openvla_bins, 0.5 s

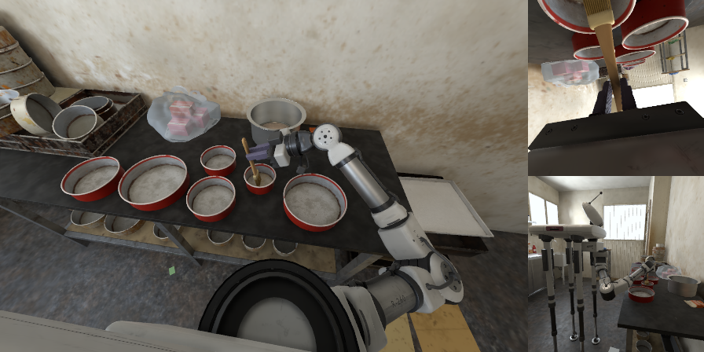R -37 -68 569, -88 13 45, -20 77 -60, 16. Base. Head 8 50. Camera 1326, 0 -64 -77

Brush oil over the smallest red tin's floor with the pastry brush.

152 128 128 130 161 174 28 128 128 128 128 128
